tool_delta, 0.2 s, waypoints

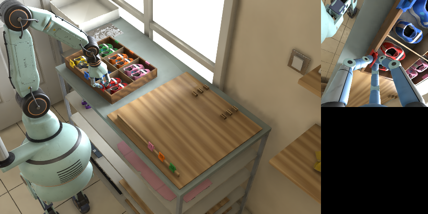R -272 1242 1372, 12 99 11, 71 -16 68, 0, tips 0 -12 146, 4 2 146, -5 5 146. Base. Camera 2144, 1 71 70, 100 -1 0

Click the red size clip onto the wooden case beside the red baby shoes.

R500499508500500500530t500524484i471483473m530481472 B500500500
